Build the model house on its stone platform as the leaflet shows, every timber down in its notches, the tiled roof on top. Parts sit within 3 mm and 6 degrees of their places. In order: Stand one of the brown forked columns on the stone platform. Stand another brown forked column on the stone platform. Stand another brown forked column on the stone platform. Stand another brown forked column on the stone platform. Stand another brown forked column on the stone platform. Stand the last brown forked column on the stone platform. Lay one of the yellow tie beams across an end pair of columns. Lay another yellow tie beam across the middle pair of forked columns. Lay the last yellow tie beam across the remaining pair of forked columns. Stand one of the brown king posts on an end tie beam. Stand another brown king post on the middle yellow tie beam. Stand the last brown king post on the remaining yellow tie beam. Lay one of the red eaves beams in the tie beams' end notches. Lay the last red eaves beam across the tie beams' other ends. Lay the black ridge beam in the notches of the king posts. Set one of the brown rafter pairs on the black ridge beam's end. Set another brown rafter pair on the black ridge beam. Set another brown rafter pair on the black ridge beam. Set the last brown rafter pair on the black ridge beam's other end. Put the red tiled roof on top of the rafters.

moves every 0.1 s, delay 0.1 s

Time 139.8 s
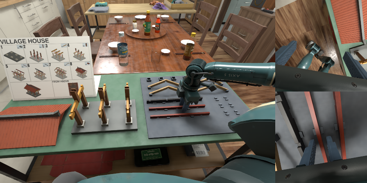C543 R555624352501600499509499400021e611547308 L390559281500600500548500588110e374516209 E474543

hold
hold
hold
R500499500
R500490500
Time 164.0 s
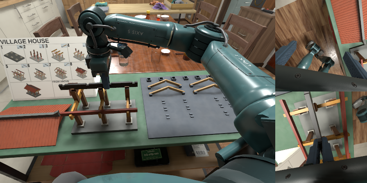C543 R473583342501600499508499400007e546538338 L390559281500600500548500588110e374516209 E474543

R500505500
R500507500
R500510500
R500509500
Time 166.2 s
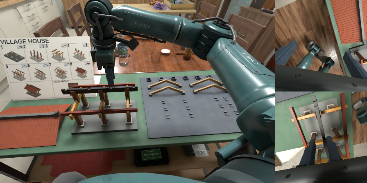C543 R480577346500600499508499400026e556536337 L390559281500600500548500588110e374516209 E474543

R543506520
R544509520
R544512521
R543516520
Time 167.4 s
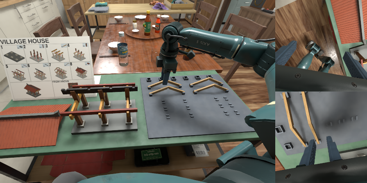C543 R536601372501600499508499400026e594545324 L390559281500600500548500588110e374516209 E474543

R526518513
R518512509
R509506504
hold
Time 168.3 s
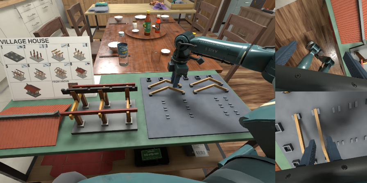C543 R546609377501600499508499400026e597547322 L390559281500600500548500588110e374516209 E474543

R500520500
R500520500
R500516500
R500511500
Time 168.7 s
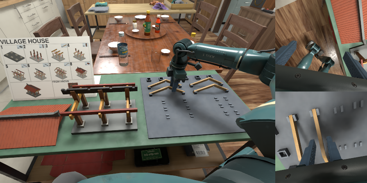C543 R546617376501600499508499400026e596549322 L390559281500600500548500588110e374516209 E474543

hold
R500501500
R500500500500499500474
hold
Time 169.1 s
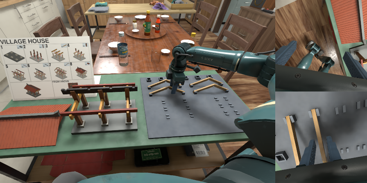C543 R546619377501600499508499400026e596550322 L390559281500600500548500588110e374516209 E474543

hold
hold
hold
hold
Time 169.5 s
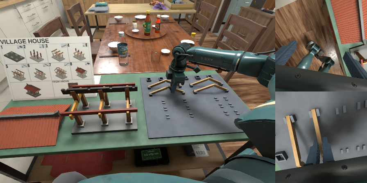C543 R546619376501600499509499400007e596550323 L390559281500600500548500588110e374516209 E474543

R500498500
R500490500
R500480500
R500470500
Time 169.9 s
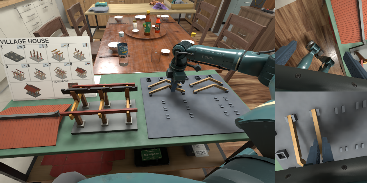C543 R546614377501600499509499400007e596548322 L390559281500600500548500588110e374516209 E474543

R500464500
R500465500
R500469500
R500477500
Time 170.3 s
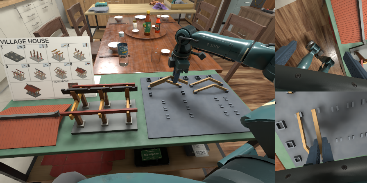C543 R546599377501600499509499400007e597545322 L390559281500600500548500588110e374516209 E474543

R500485500
R500492500
hold
hold
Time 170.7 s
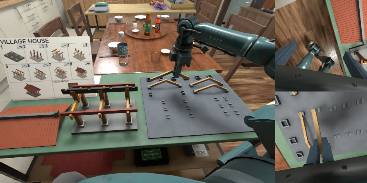C543 R546595377501600499509499400007e597543322 L390559281500600500548500588110e374516209 E474543

hold
R494494498
R486487496500498500500
R476479494500492500500
R469474491500487500500e485490511
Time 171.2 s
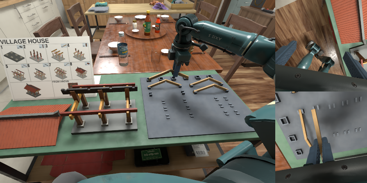C543 R542591375501600499511499401007e594542324 L390559281500600500548500588110e374516209 E474543

R464471489500485500500e480489512
R462471489500484500500e476490514
R460474489500482500500e475490513
R460476489500482500500
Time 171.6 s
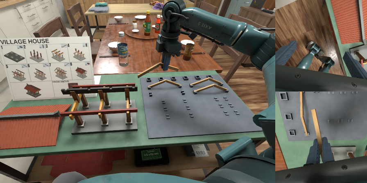C543 R525579371501600500535499406007e584538330 L390559281500600500548500588110e374516209 E474543

R461479489500483500500
R461483490500484500500
R461491490500484500500e472487508
R461497489500483500500e471487507
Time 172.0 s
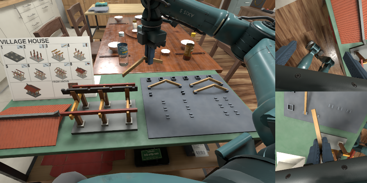C543 R508570366501600500558499419007e571533335 L390559281500600500548500588110e374516209 E474543

R460500489500483501500e471493506
R460501489500483501500
R460501489500483500500
R459502489500483500500
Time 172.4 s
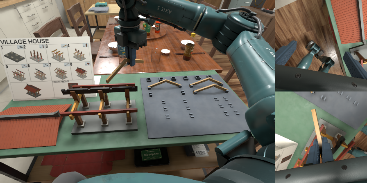C543 R490570361501600500578499437007e557531337 L390559281500600500548500588110e374517209 E474543

R459503490500483500500
R460505490500483500500
R460506489500483501500
R460506489500482501500
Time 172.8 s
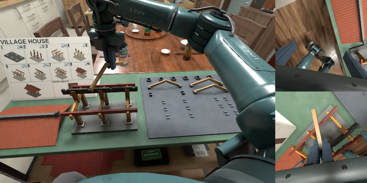C543 R472572356501600500592498460007e540531336 L390559281500600500548500588110e374517209 E474543

R460505489501482500500
R460505489501483500500
R460506489500483501500
R460507490500483501500
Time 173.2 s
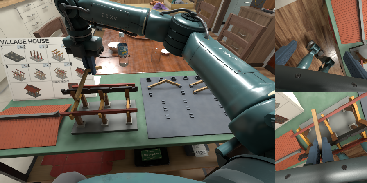C543 R454574351501600500599499486007e523531332 L390559281500600500548500588110e374517209 E474543

R462510490500485500500
R466513490500488500500
R474514493501493501500
R482513496
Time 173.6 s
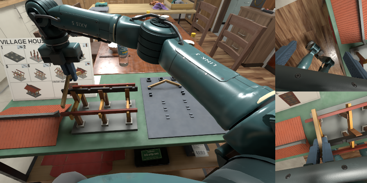C543 R438579347501600500600499507007e508533325 L390559281500600500548500588110e374517209 E474543

R490508498500500500500
hold
hold
hold
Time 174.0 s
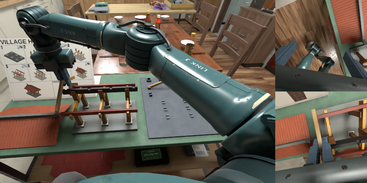C543 R434582346501600500600499508007e505534323 L390559281500600500548500588110e374517209 E474543

R501505501
R500511501
R500512500
R500510500
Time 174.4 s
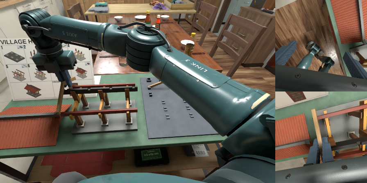C543 R434585346501600500600499508007e505536323 L390559281500600500548500588110e374517209 E474543

R500507500
R500505500
R500505500
R500506500
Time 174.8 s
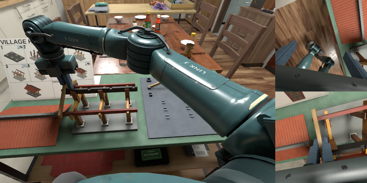C543 R434588346501600500600499508007e505537323 L390559281500600500548500588110e374517209 E474543

R500506500
R500504500
R500502500
hold
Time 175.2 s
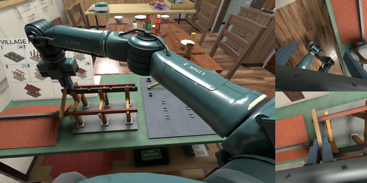C543 R434590346501600500600499508007e506538323 L390559281500600500548500588110e374517209 E474543

hold
R500500500500500500514
hold
hold
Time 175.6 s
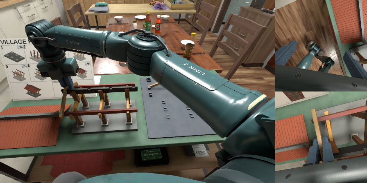C543 R434590346501600500600499508018e506538323 L390559281500600500548500588110e374517209 E474543

hold
hold
hold
R500490500
R500480500500500500505
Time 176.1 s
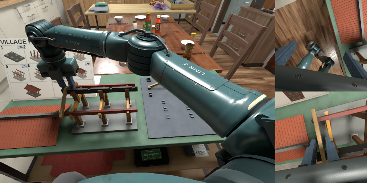C543 R434589346501600500600499508021e506537323 L390559281500600500548500588110e374517208 E474543

R501473500
R503472501
R510480504500502500500
R519491507500505500500
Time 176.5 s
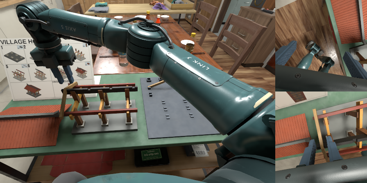C543 R436578347501600500600499507026e507532324 L390559281500600500548500588110e374517209 E474543

R529501512500511500500
R537506515500515500500
R541508516500517500500
R542509516500518500500
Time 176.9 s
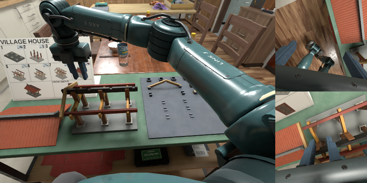C543 R452580353501600500599500486026e523533332 L390559281500600500548500588110e374517209 E474543

R541509517500518500500
R541509517499518499500
R542509516499518499500
R542508516500518500500
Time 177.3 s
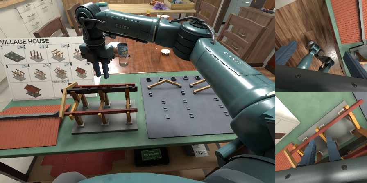C543 R470584360501600500591499459026e541536337 L390559281500600500548500588110e374517209 E474543

R541508517500518500500
R541509517500518500500
R541510516500518500500
R541510516500517500500
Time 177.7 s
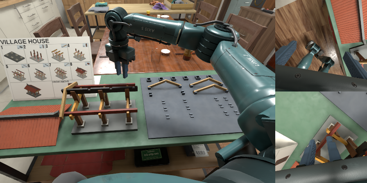C543 R489588368500600500576500435026e557539337 L390559281500600500548500588110e374517208 E474543

R541511517499518499500
R541512517499518499500
R542514517500518500500
R541514516501518500500
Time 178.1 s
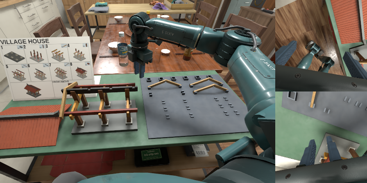C543 R507593375501600500555499417026e570541335 L390559281500600500548500588110e374517208 E474543

R541515516500518500500
R541516517500518500500
R541517517500517500500
R541517516500517500500
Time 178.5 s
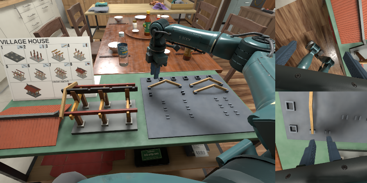C543 R526600383501600499530499405026e580544332 L390559281500600500548500588110e374517209 E474543

R540516516500518500500
R538515515500516500500
R531513513500509500500
R522509509500503499500
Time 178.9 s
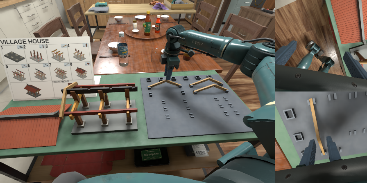C543 R542607389501600499509499400026e586546329 L390559281500600500548500588110e374517209 E474543

R511504505
hold
hold
hold
R500508499
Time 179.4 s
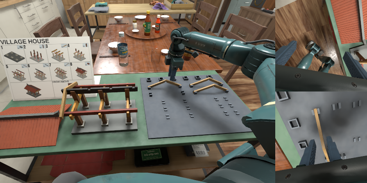C543 R545608390501600499508499400026e586547329 L390559281500600500548500588110e374517209 E474543

R499517499
R499521500
R500520501
R501516500
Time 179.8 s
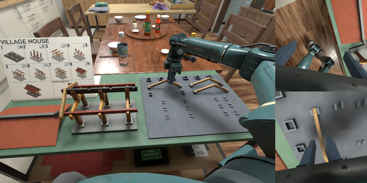C543 R545616390502600499508499400026e585550329 L390559281500600500548500588110e374517209 E474543

R500511500
hold
hold
R500500500500500501474
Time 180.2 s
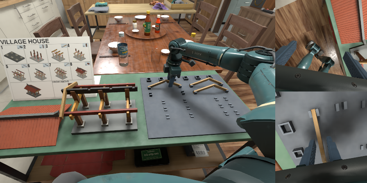C543 R545619390502600499508499400026e585551329 L390559281500600500548500588110e374517209 E474543

R500500500
R500500500500500500500
hold
hold
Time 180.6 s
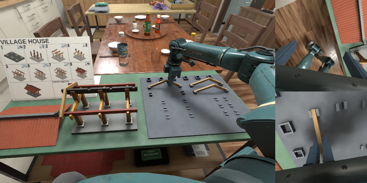C543 R545619390501600499508499400007e585551329 L390559281500600500548500588110e374517209 E474543

hold
R500498500
R500490500e501492501
R500480500
R500470500
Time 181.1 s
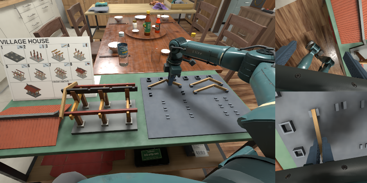C543 R545616390501600499509499400007e586548329 L390559281500600500548500588110e374516209 E474543

R501465500
R500465500
R500469499
R500477499
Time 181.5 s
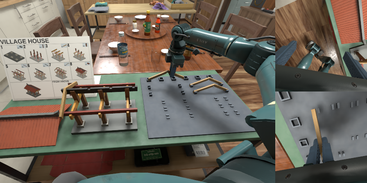C543 R545601390501600499508499400007e587543329 L390559281500600500548500588110e374516209 E474543

R500484500
R500492500
hold
hold
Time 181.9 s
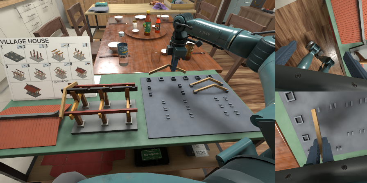C543 R545595390501600499508499400007e587541329 L390559281500600500548500588110e374516209 E474543

R493495497500498500500
R485489493500495500500
R476483489500490500500
R470480485500485500500
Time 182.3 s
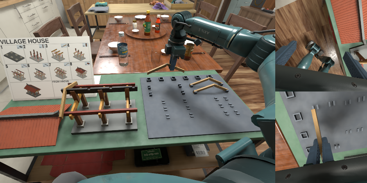C543 R541592388501600499514499401007e586540329 L390559281500600500548500588110e374516209 E474543

R467478484500482500500
R467478484500482500500
R467478484500482500500
R467479484500482500500
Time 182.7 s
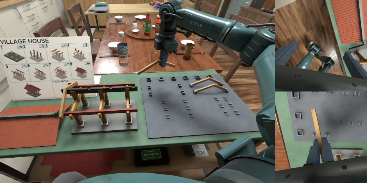C543 R526582381501600500540499408007e580537332 L390559281500600500548500588110e374516209 E474543

R467480484500482500500
R467481484500482500500
R467483484500483500500
R467485484499483500500
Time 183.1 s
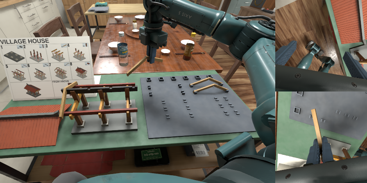C543 R511573374501600500564500423007e571533335 L390559281500600500548500588110e374516209 E474543

R466491484499482500500e479492504
R467497484500482500500
R467500484500482500500
R466501484500482500500
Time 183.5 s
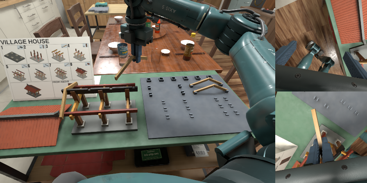C543 R496570367501600500582499443007e561531337 L390559281500600500548500588110e374517209 E474543

R466503485500482501500
R467507485500483501500
R467509484500483500500
R467509484500482500500
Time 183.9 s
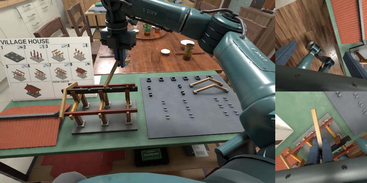C543 R481572360501600500595499468007e549532337 L390559281500600500548500588110e374517209 E474543

R467509485500482500500
R467510485500482500500
R466512484500483501500
R468513485500484501500
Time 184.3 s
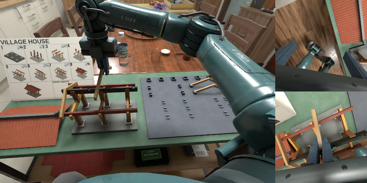C543 R466577352501600500600499495007e536534336 L390559281500600500548500588110e374517209 E474543

R474513488500490500500
R481512491500496500500
R490507495
hold
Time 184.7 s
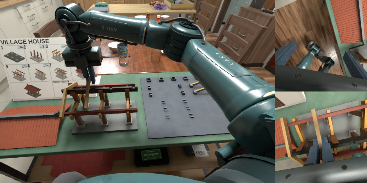C543 R456582347501600500600499509007e529536334 L390559281500600500548500588110e374517209 E474543

hold
hold
hold
R500506500
